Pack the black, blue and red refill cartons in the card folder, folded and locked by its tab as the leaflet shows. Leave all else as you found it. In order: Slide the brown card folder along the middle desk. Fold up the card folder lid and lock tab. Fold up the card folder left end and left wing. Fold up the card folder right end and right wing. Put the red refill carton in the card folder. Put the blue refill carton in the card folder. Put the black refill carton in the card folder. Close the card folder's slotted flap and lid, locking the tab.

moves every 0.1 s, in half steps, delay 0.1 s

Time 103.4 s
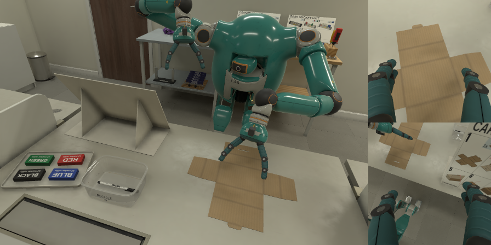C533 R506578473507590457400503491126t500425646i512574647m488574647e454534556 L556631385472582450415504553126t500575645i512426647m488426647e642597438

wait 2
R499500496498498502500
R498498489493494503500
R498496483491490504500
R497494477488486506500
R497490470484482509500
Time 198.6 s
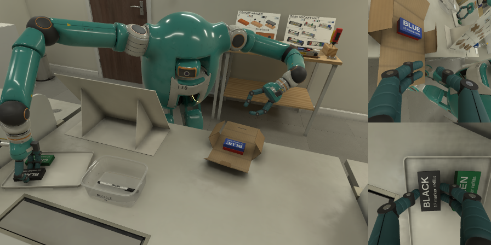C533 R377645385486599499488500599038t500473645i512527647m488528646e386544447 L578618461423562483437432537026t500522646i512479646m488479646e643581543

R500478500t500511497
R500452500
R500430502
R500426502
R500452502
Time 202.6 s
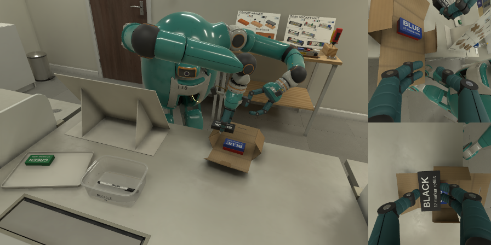C533 R545616424487599506536499593037t500473645i512527647m488528646e477541415 L578618461423562483437432537026t500522646i512479646m488479646e643581543

R574556527498508500500
R544574514
R516582504
R500566498
R498540500t500508498i500492498m500495499
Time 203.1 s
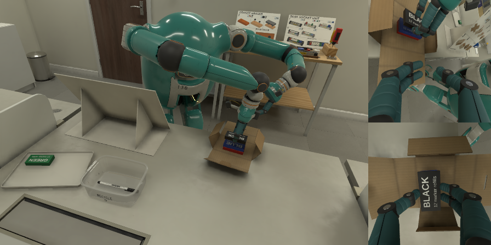C533 R558634429487599506540500592037t500473645i512527647m488528646e494552421 L578618461423562483437432537026t500522646i512479646m488479646e643581543

R500520500t500503500i500497500m500498500
Rt500499500i500501500m500501500
Rt500498500i500502500m500502500
Rt500497500i500503500m500504500
Rt500496500i500504500m500504500
Rt500493500i500506500m500505500
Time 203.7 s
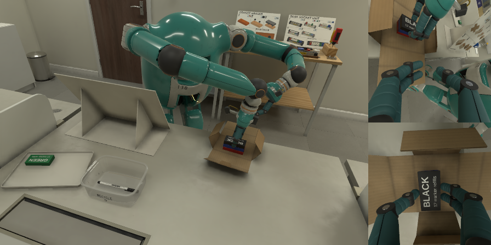C533 R558637429487599506539500592042t500471646i512530647m488530646e495556421 L578618461423562483437432537026t500522646i512479646m488479646e643581543

hold
hold
hold
R498496500
R500478500
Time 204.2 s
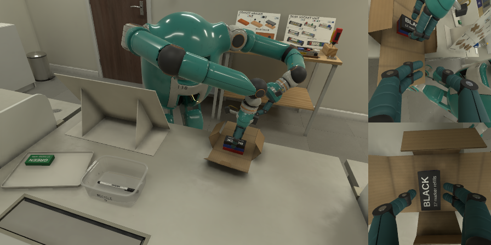C533 R558637429487599505539500592054t500464646i512535647m488535646e495556421 L578618461423562483437432537026t500522646i512479646m488479646e643581543

R500458500
R500440502
R500428502
R502420500
R500424502
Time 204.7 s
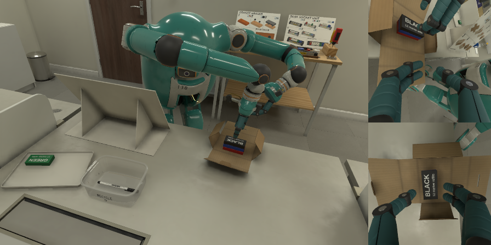C533 R558623429487599505540500592054t500464646i512535647m488535646e493548420 L578618461423562483437432537026t500522646i512479646m488479646e643581543

R500452502
R500484500
hold
hold
hold
hold
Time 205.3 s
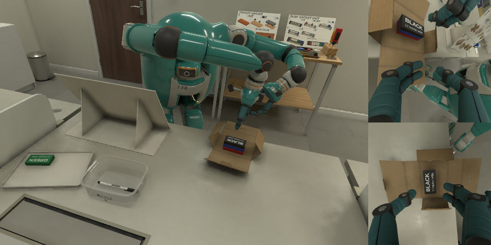C533 R558614429487599505539500592054t500464646i512535647m488535646e492543421 L578618461423562483437432537026t500522646i512479646m488479646e643581543

B500503497
B499507494
B499510491
B498512488
B498515485
B498519482
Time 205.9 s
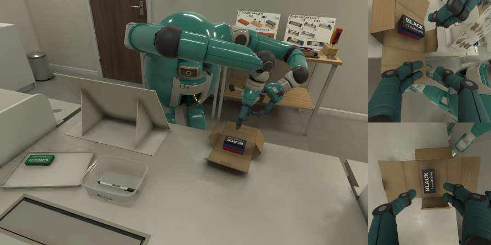C533 R559615430487599506542500591054t500464646i512535647m488535646e493543423 L580618460423562485438432538026t500522646i512479646m488479646e646581541

B498521479
B497524476
B497526474
B497529472
B497531470
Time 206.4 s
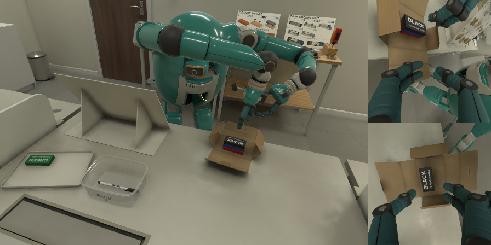C533 R562615430488599507549500587054t500464646i512535647m488535646e495543429 L585618459422562491441432543026t500522646i512479646m488479646e658581534

B497533468
B496534467
B496536465
B496537463
B496538462
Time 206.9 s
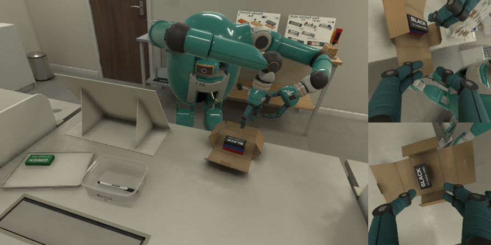C533 R566615431489599508559500581054t500464646i512535647m488535646e500543437 L593618457421562501447432550026t500522646i512479646m488479646e674581522

B496539462
B497540462
B497540461
B496540461
B496540461
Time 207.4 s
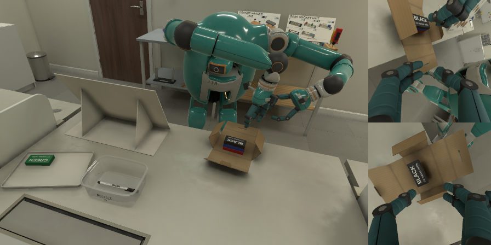C533 R572615430490599510570500571054t500464646i512535647m488535646e507543447 L601618452422562512455432557026t500522646i512479646m488479646e692581505

B496539462
B496538462
B496537463
B496536465
B497534467
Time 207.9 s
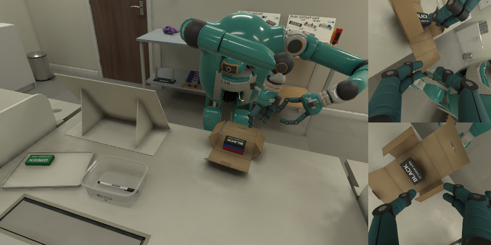C533 R576615430492599511580500560054t500464646i512535647m488535646e515543455 L609618447425562523463432563026t500522646i512479646m488479646e706581487

B497532468
B497531470
B497529472
B497526475
B497523477
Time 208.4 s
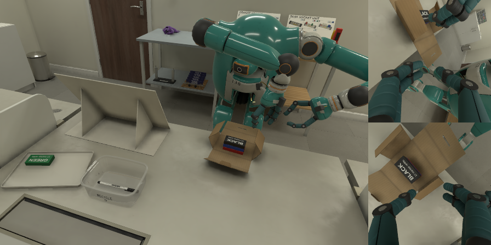C533 R581615428493599512586500550054t500464646i512535647m488535646e522543461 L615618442428562532471432567026t500522646i512479646m488479646e716581470

B497521479
B498518482
B498515485
B499512488
B499509491
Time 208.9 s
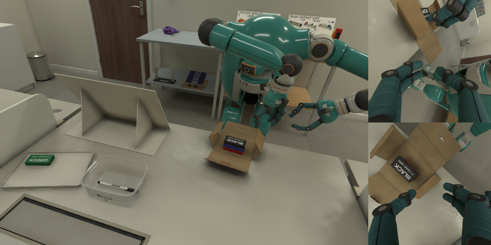C533 R583615427494599512590500544054t500464646i512535647m488535646e527543464 L618618438430562537476432569026t500522646i512479646m488479646e721581459

B499506495
hold
hold
hold
hold
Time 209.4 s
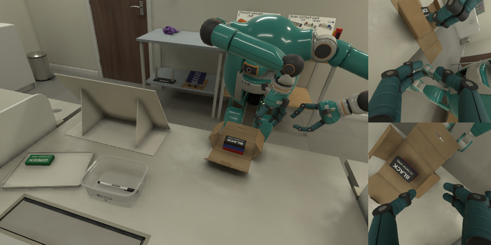C533 R584615427494599512591500542054t500464646i512535647m488535646e529543465 L619618437431562538477432569026t500522646i512479646m488479646e722581456

hold
R494502499500484500500 L499504504502498500500
R488502499500468498500 L494506507506494501500
R486504499500464498500 L494508509506492499500
R484504498500464498500 L493508511506494499500
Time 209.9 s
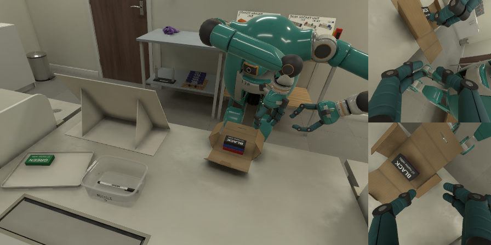C533 R582615427493599512585499553054t500464646i512535647m488535646e528543465 L619619438430561538476430568026t500522646i512479646m488479646e722582456

R484504498500462498500 L494508509506494501500
R486504499499462496500 L494508509506494501500
R486504499499462496500 L494508509506492499500
R484504496500462498500 L493506511508492500500
R486504497500464498500 L494506509508494500500
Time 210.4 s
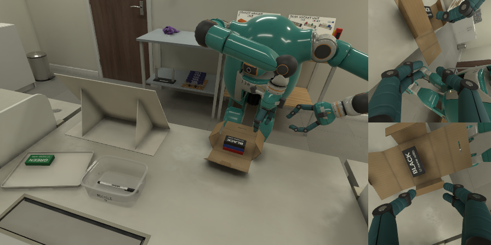C533 R578616426493599509562497579054t500464646i512535647m488535646e524544466 L617621440428559537472427562026t500522646i512479646m488479646e723583458

R486504499500464498500 L494508509506494501500
R486504499500462498500 L494508509506494501500
R486502499500462498500 L496508509506494499500
R486502499500464498500 L494508509506494499500
R486504499498464498500 L494508509506492499500
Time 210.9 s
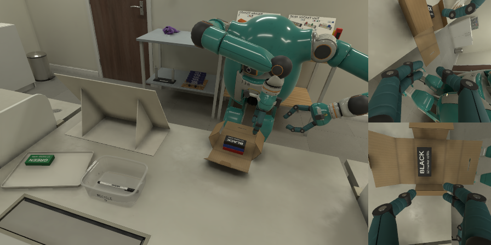C533 R574617426492599507531496595054t500464646i512535647m488535646e520545467 L615623443425556536469423555026t500522646i512479646m488479646e723585459

R486504499498462498500 L494508509506492501500
R484504498500462498500 L494508509506494501500
R484504498500464498500 L494508509506494499500
R484504498500464498500 L494506509506494499500
R484504498500462498500 L496508509506492501500
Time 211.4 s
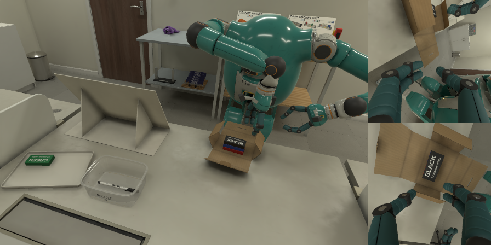C533 R570618425493600504493496600054t500464646i512535647m488535646e515547468 L613625446423554534465420548026t500522646i512479646m488479646e724586461

R486504499500462498500 L494508509506492501500
R486502497501464496500 L493508511506494499500
R486502497501464496500 L494506509506494499500
R484504498500462498500 L494508509506494499500
R486504499498462498500 L494508509506494501500
